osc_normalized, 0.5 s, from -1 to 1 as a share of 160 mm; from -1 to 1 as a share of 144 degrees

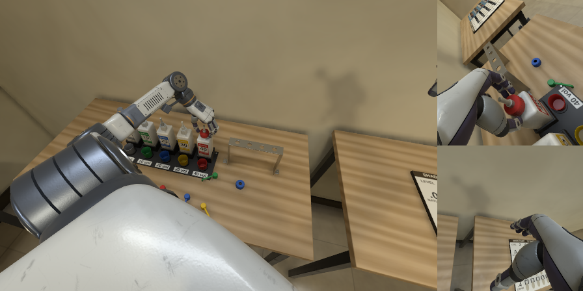R 626 -26 572, 0 0 -100, 100 0 0, 96, tips 15 -12 123, 21 106 124, 4 106 125, -13 107 122, -28 104 102. L 445 461 184, 0 -2 -100, -39 92 -2, 44, tips 14 -17 124, 23 -76 125, 6 -76 126, -10 -41 60, -22 -40 54. Base. Head 44 52. Camera 105 52 775, 44 42 -79, 69 -72 0

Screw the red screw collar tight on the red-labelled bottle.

[0.000, 0.000, 0.000, 0.000, 0.000, 0.000, -1.00, 0.000, 0.000, 0.000, 0.000, 0.000, 0.000, 0.000, 0.000, 0.000, 0.000, 0.000, 0.000, 0.000, 0.000, 0.000, -0.004, 0.001, 0.003, 0.000, 0.001, 0.402, 0.10, 0.000, 0.000, 0.000, 0.000, 0.000, 0.000, 0.000, 0.000, 0.000, 0.001, 0.013, 0.021, 0.005, 0.006, 0.026, 0.000, 0.000, 0.000, 0.000, 0.000]
